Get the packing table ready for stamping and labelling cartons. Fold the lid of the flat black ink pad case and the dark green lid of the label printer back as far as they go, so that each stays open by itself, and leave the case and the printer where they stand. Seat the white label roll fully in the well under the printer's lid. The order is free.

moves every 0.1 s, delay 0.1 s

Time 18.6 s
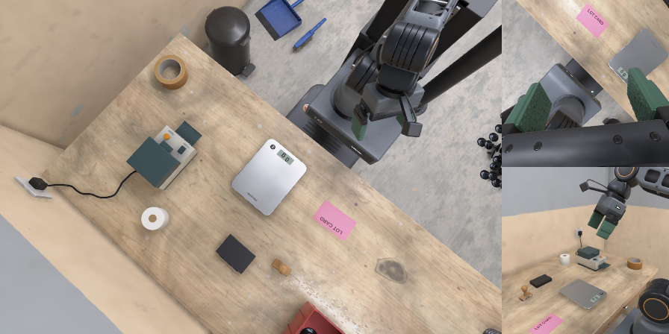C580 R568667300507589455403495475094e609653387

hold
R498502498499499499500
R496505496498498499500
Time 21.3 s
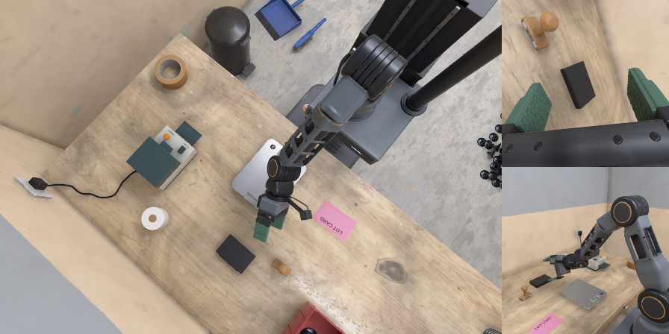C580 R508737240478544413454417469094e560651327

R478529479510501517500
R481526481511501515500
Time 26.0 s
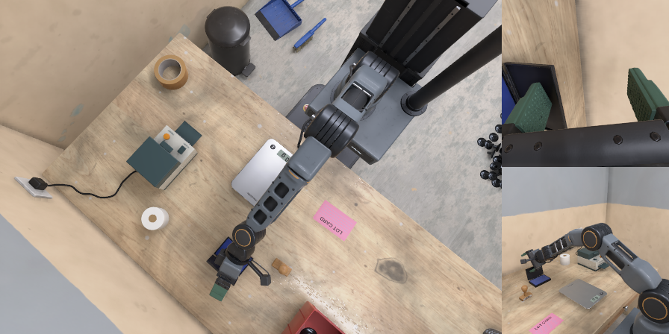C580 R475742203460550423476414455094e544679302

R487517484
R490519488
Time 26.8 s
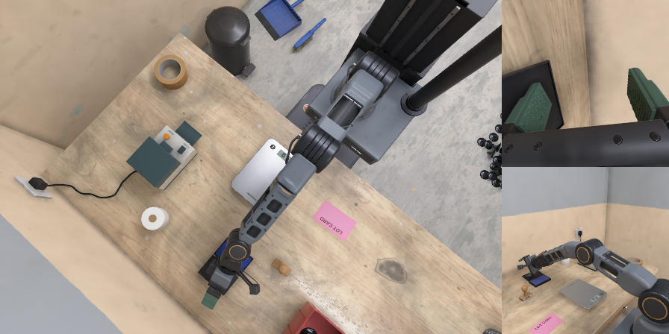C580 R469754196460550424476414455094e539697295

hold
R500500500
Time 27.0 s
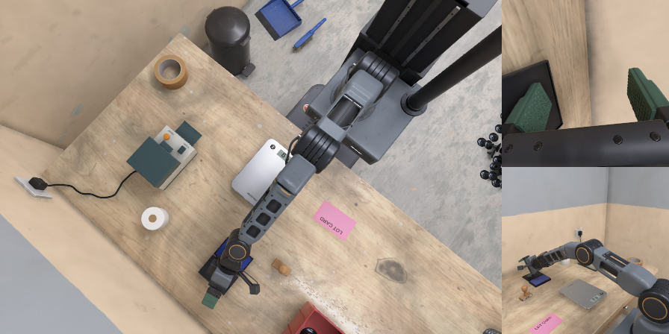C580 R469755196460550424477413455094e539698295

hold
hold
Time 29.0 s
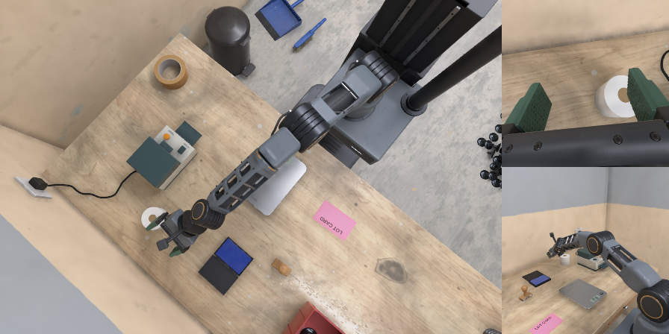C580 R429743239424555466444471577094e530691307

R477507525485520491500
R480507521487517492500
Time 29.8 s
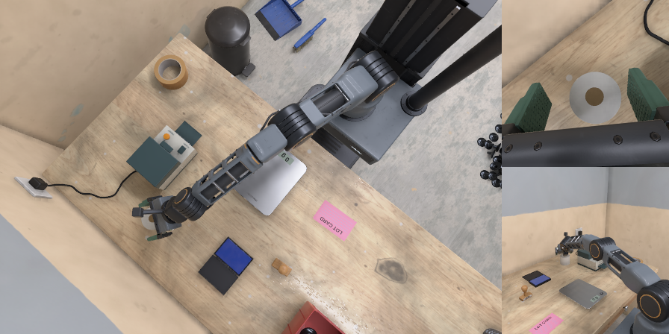C580 R419747250424561476470500595094e524700310

R499508503
R498517506
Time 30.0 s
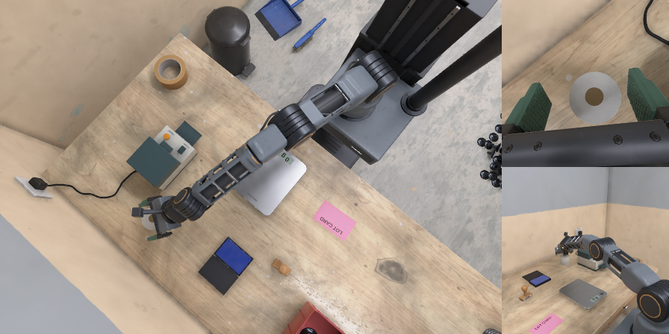C580 R418747250424560476470500595094e524700310

R498526505
R499529501
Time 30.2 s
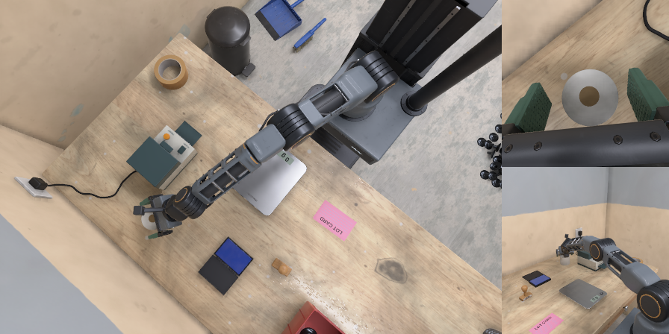C580 R418754252424560476470500595094e523702310

R500527499
R500520500
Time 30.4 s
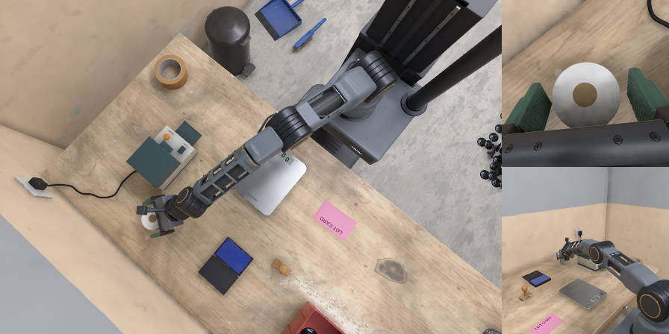C580 R418759252424561476470500595094e523704310

R500511500
hold
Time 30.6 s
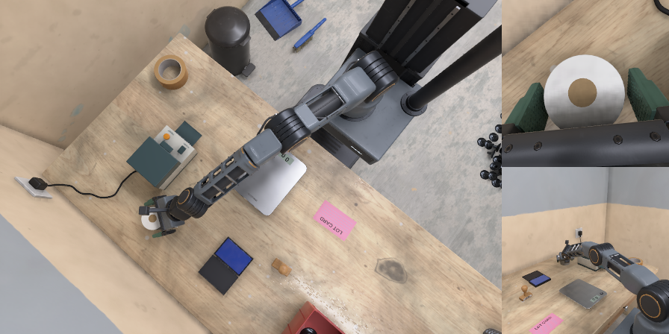C580 R418763252424561476470500595094e522707310

hold
R501500500500500500468
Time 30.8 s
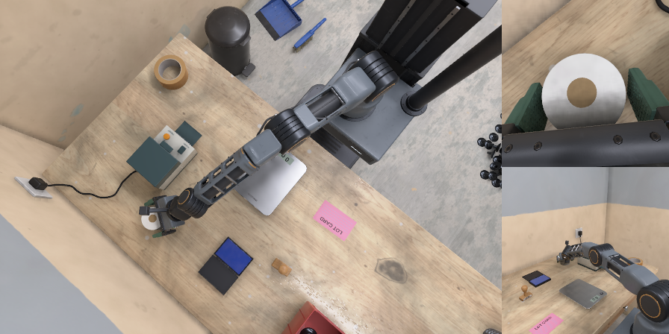C580 R418763252424560476470500595094e522708310

hold
hold
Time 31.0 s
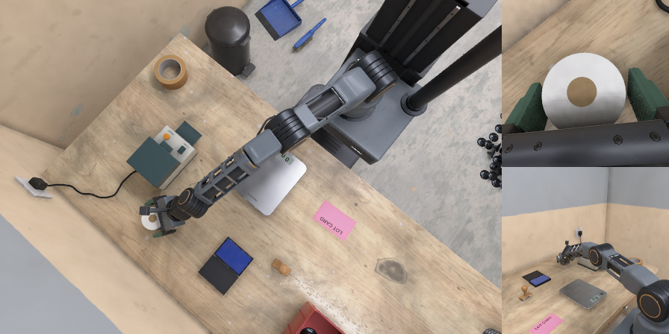C580 R418763252424560476470500595094e522708310

hold
hold
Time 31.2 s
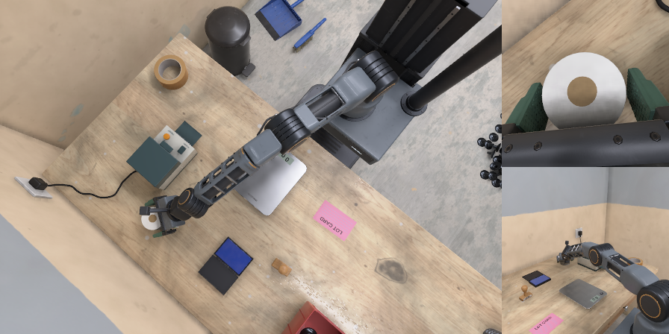C580 R418763252424560476470500595083e522708310

hold
hold
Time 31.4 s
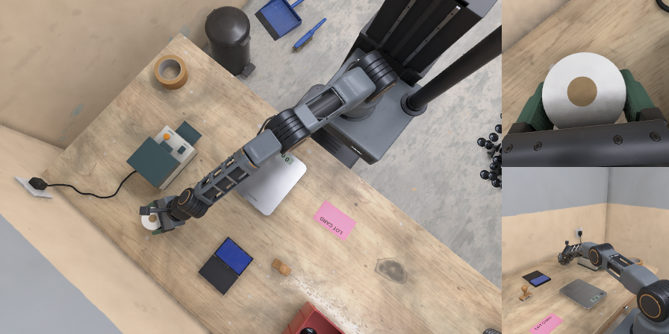C580 R418763252424560476470500595072e522708310

hold
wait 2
R501496501502499501500
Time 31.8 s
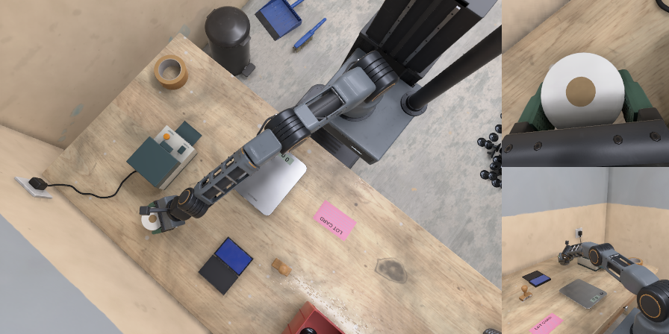C580 R418763252424560476470500595071e522708310

R502492501504497501500
R503489501507495502500
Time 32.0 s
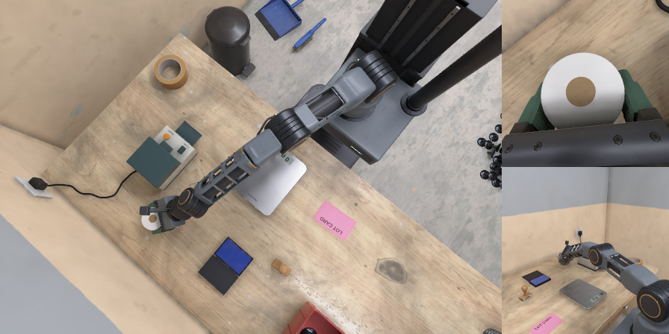C580 R418763252424561476469499595071e522707310

R505491503511493502500
R506491503516491502500
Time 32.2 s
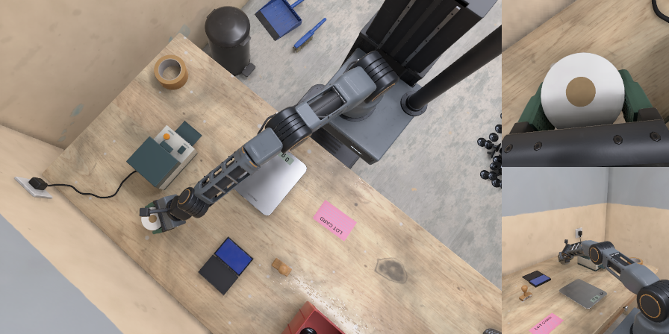C580 R419761252424561477466494594071e523705310

R508491504518489501500
R509491504519487501500
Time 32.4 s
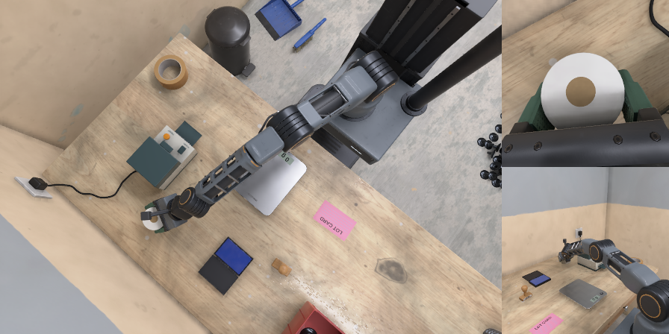C580 R420758253425563479458479588071e524700310

R509493505520487502500
R509494505520487501500
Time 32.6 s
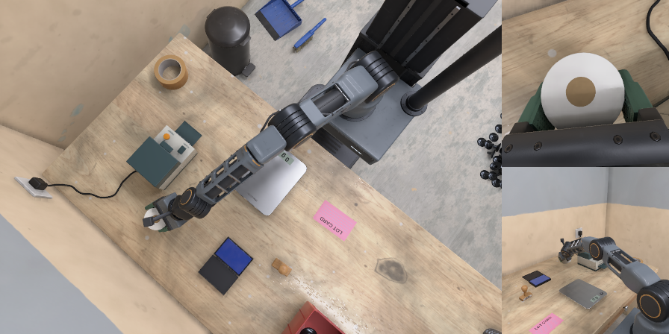C580 R422757254426564481452469582071e525699310

R509495505520487501500
R509496505519487501500
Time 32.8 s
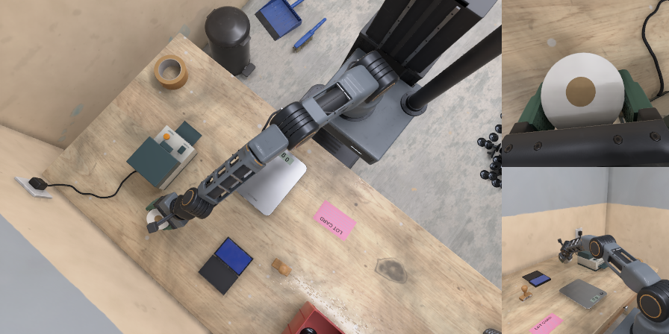C580 R424756255427566484445456571071e526696310

R508497504519486500500
R509498504519486500500
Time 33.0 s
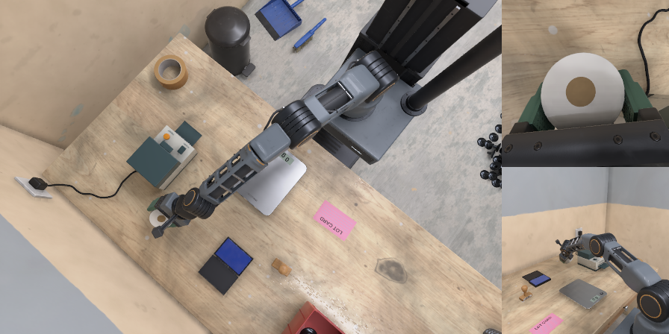C580 R426755256427567486439446557071e527694310

R509498505520486500500
R509498505520486499500
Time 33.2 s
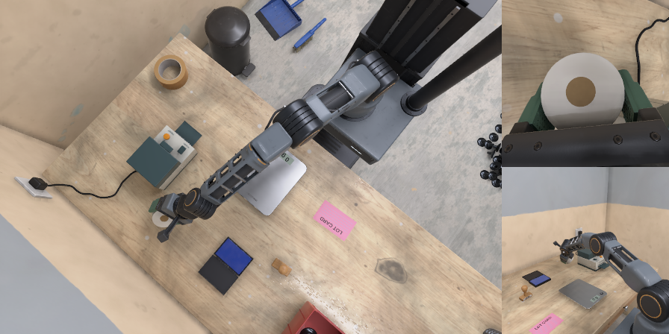C580 R428755257429569490433436537071e528691310

R509500505519486498500
R509500505519485498500
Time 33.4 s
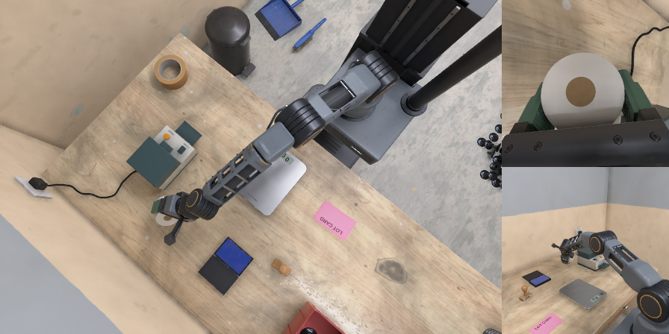C580 R430755258430571492430433524071e528691310

R509501505518485499500
R509502505519485498500
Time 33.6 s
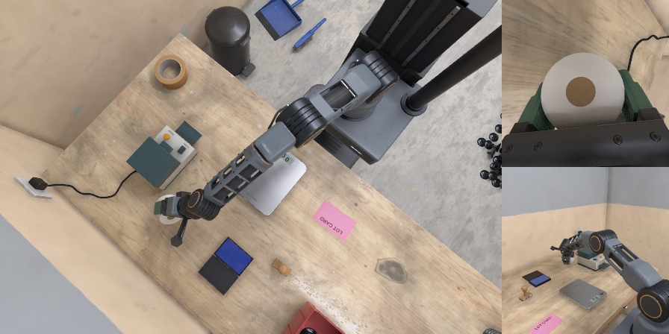C580 R432755259431573495427432506071e529689310

R509502505519485497500
R509502504518485497500
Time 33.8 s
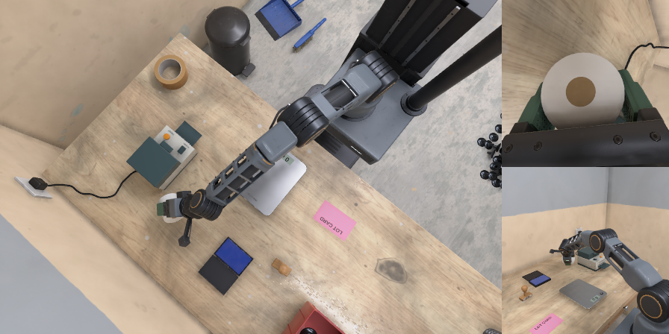C580 R434756260433574499427434483071e530688310

R509502505518485497500
R509503505519485497500
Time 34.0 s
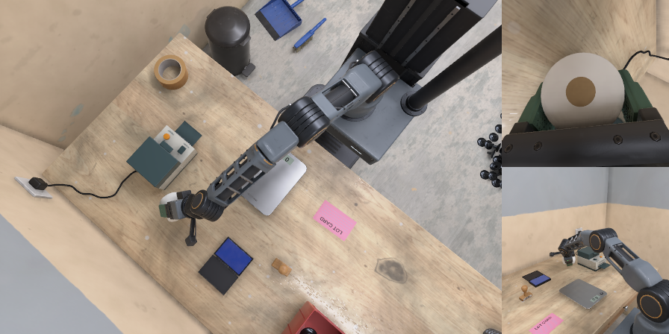C580 R435756261434575501428437470071e530687310

R509503505518485497500
R509504505518484496500
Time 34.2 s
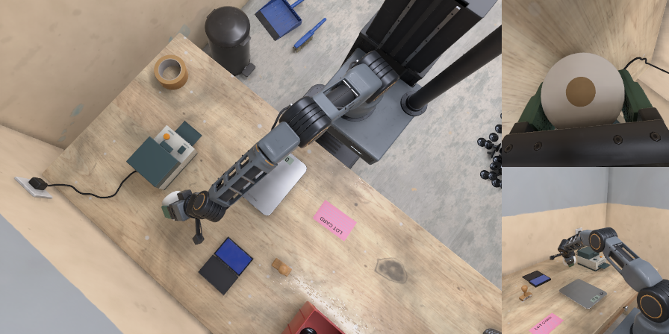C580 R437757262435576504432445453071e531687309

R509503505518484495500
R509503505517484495500
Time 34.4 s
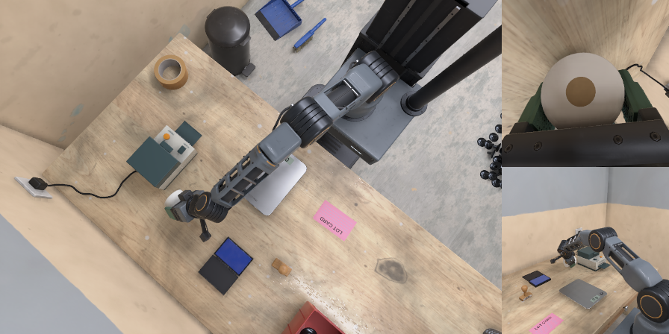C580 R439758263437577507437454437071e531686309

R509503506517484495500
R509503506517485495500
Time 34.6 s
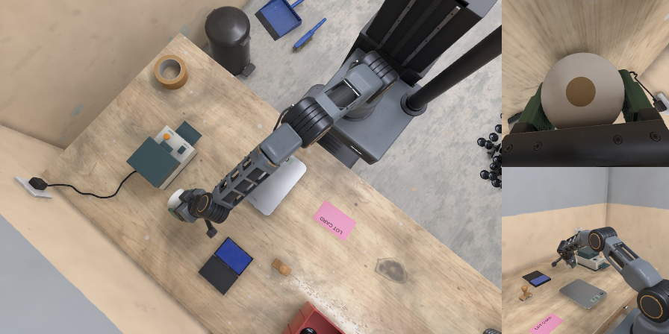C580 R442759265439578511446469422071e532685309

R508503505517485494500
R507504504515487495500
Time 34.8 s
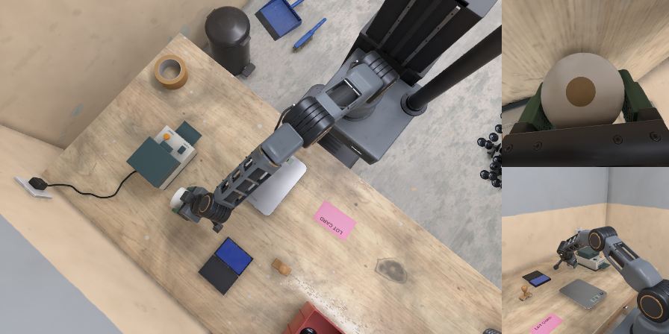C580 R443759266440579513453478415071e532685309

R506504503511489496500
R505505502508493497500
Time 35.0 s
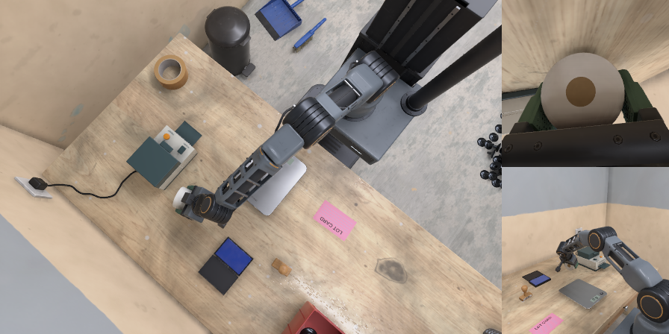C580 R445760267441579517461491408071e533685308

R503506502505496498500
hold
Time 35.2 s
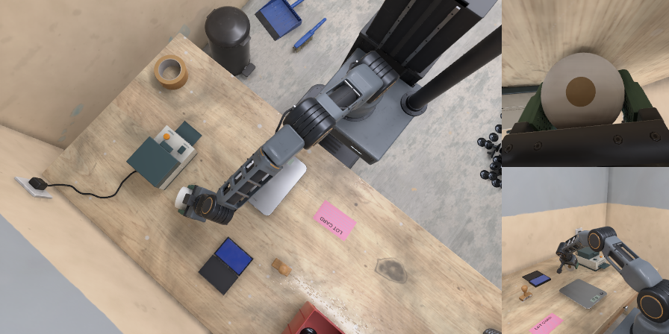C580 R446761267442580518467498406071e533685308

hold
R500499500500500500500
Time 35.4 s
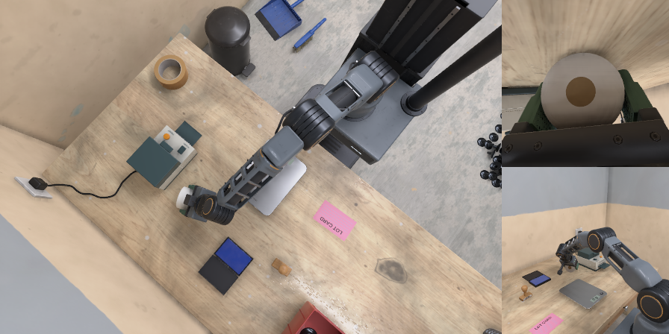C580 R446763267443580519469500405071e533686308

hold
R500500500500500500515
hold
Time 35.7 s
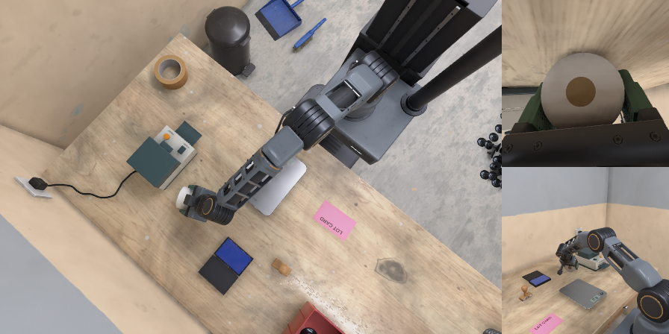C580 R446763267443580519469500405071e532686308

hold
hold
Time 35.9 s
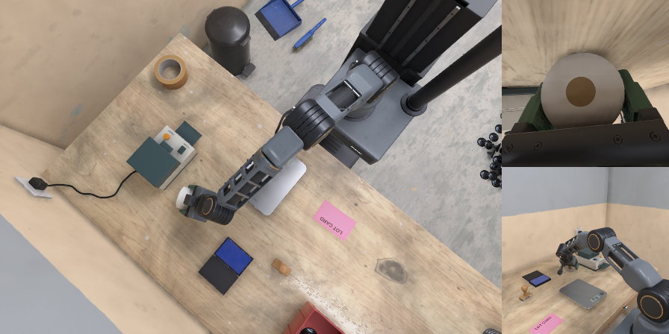C580 R446763267443580519469500405072e532686308

hold
hold
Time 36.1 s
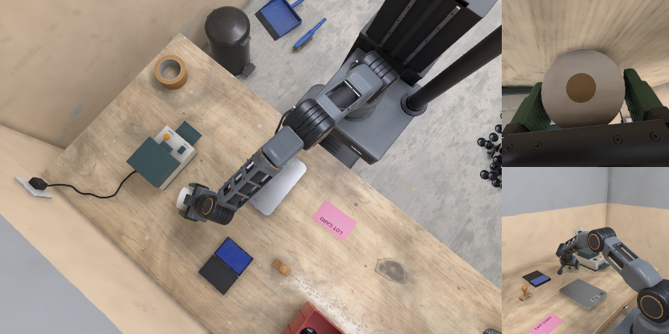C580 R446763267443580519469500405086e532686308

R500500500500500500508
R500496500
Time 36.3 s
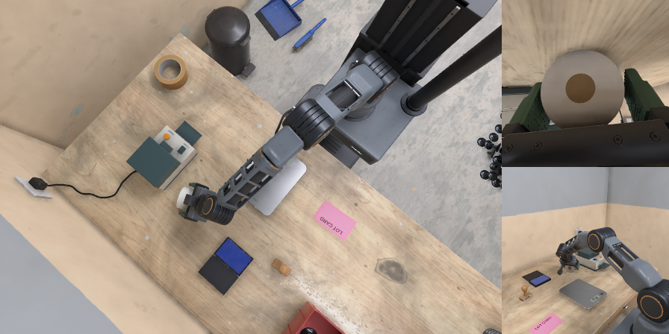C580 R446763267443580519469500405094e532686308

R500490500499500501500
R500481500497500503500
